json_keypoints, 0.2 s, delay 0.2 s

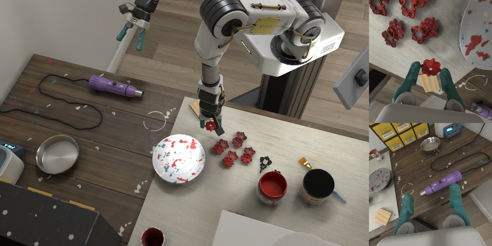R 453 -199 198, 71 41 -57, 50 -87 0, 72. L 325 162 76, 0 0 -100, 91 -42 0, 40. Camera 635 724 1256, -17 -45 -88, -89 45 -6
{"right": {"points": [367.9, -248.5, 267.2, 429.8, -159.4, 198.2, 475.9, -239.1, 198.1]}, "left": {"points": [324.9, 161.5, 196.1, 352.0, 149.4, 76.0, 297.9, 174.5, 76.1]}}

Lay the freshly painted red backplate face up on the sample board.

{"right": {"points": [367.6, -249.1, 267.1, 429.5, -160.0, 198.2, 475.6, -239.6, 198.0]}, "left": {"points": [303.0, 70.0, 179.1, 329.4, 57.6, 59.1, 276.0, 82.5, 59.2]}}
